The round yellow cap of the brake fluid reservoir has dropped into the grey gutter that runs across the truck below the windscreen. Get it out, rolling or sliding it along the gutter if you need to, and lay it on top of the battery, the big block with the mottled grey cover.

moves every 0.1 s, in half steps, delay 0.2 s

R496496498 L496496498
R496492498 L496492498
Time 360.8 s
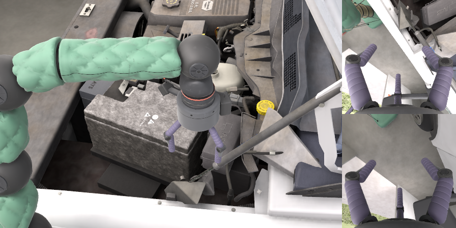C547 R505685297500600500532500595102e422633270 L503678397500600500532500595102e416625394

R496482498e504488502 L496482498e504486499
R496468498e504470502 L496466498e504470499
R496450498e503452500 L496448498e503450500
R496436498e504444502 L496434498e506442500
R497426497e506442503 L496426498e506440500
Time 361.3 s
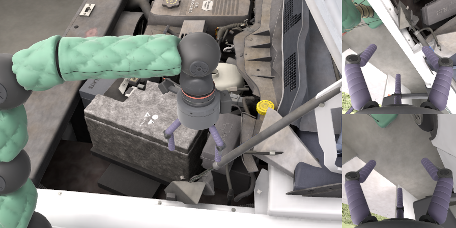C547 R505683297500600500532500595102e422632270 L503676397500600500532500595102e416623394

R497426497e506440503 L497426497e506440500
R497430497e504442502 L497430497e506440500
R496436498e504442502 L497436497e506440500
R496438498e504442502 L496438498e506440500
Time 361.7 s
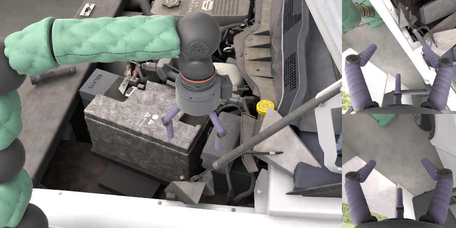C547 R505673297500600500532500595102e422622270 L503666398500600500532500595102e416614394

R496438498e504442502 L496438498e503440500
R496438498e504442502 L496438498e503440500
R496438498e504442502 L496438498e504442499
R496442498e503442500 L496442498e503440500
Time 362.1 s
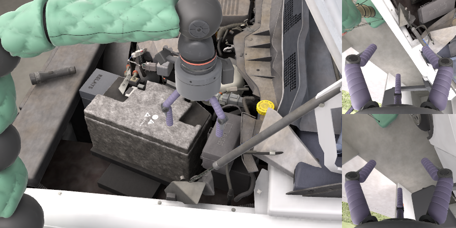C547 R505662297500600500532500595102e422611270 L503655397500600500532500595102e416602394

R496452498e503446500 L496452498e503444500
Re503462500 L496470498e503460500
hold
hold
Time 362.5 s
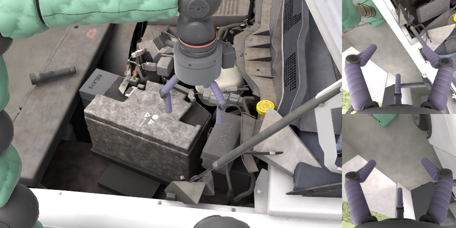C547 R505654297500600500532500595102e422603270 L503647397500600500532500595102e416595394

hold
hold
L504502510
L515514525500502497500
L531532551500506497500
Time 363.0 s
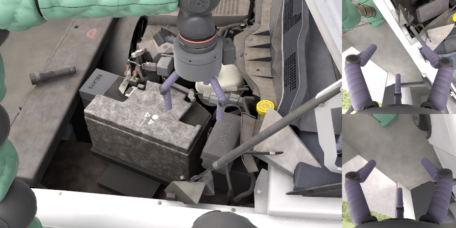C547 R505653297500600500532500595102e422601270 L503646398500600500532500595102e416592394

L544546571502508496500
L555558588500510494500
L560566597502510493494
L563568603502510493500
